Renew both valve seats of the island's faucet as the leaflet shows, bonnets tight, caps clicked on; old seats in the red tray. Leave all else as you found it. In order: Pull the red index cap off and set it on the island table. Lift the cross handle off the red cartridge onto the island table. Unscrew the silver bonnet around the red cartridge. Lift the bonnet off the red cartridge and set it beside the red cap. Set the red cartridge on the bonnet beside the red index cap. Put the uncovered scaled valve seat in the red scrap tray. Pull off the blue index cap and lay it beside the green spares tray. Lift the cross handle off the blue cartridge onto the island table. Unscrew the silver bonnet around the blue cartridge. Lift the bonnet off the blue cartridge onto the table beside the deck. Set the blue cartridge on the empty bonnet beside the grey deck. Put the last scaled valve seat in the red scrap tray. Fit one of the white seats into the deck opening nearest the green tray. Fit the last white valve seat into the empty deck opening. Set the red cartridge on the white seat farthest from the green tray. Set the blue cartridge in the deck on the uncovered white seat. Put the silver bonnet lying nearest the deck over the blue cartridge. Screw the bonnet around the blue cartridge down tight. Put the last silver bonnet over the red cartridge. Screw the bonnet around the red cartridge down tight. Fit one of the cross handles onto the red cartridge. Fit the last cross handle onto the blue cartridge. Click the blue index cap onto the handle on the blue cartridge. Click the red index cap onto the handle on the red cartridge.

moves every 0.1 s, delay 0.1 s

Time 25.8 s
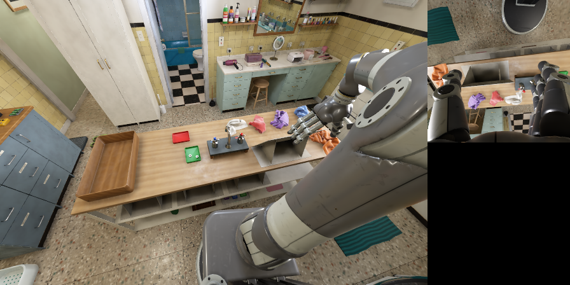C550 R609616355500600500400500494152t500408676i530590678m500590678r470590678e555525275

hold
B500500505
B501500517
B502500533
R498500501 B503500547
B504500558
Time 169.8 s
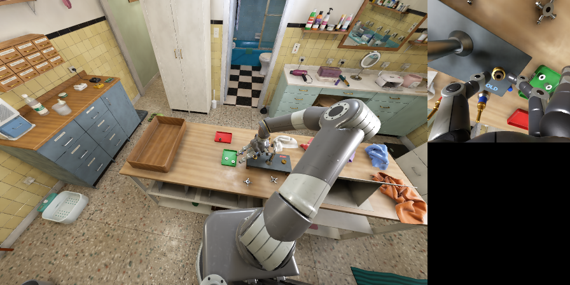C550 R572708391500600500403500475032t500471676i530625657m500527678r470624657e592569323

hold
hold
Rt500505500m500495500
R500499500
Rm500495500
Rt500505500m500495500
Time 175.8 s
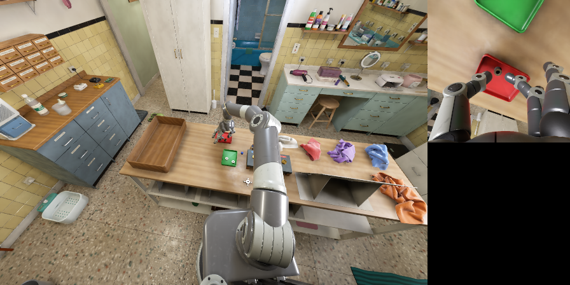C551 R524715441500600500404500472026t500474676i530602673m500524678r470600674e552605357

R500480458500491500500i500516488m500501500r500516489
R500487451500490500500i500511491r500514489
R499493449499489500500i500507494
R499501448498488500500r500506495e520475482
R500507449498487500500i500502498
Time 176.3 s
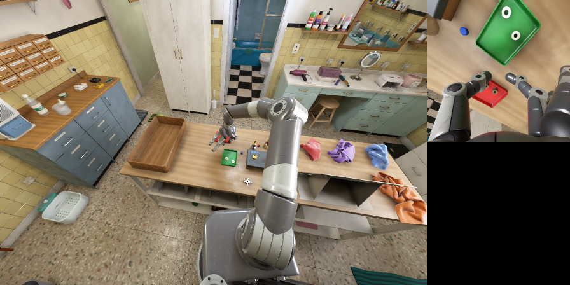C550 R523707417501600501411501454028t500473676i530623658m500525678r470622659e563582348

R500514456499488501500
R500519464499490501500
R500520477499492500500
R500519489499494500500
R500514495499497500500
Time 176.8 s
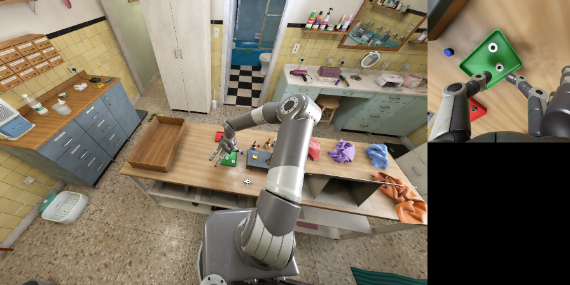C550 R523715398500600500422500438028t500473676i530624657m500525678r470624657e569577343

R500507499500499500500
R500503500
hold
hold
R500500500
hold
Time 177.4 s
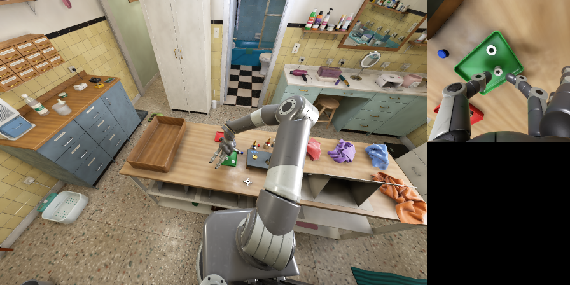C550 R523718397500600500423500436028t500473676i530624657m500525678r470624657e569579344

hold
R500506500
R500511500
R500512500
R500510500
R500507499
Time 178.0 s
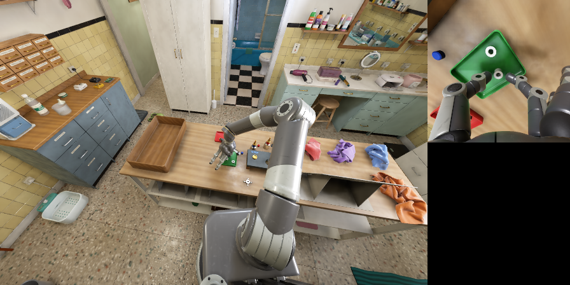C550 R523723397500600500423500436028t500473676i530624657m500525678r470624657e568581346

R501504500
hold
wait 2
Rt500505500m500495500
hold
Rm500495500
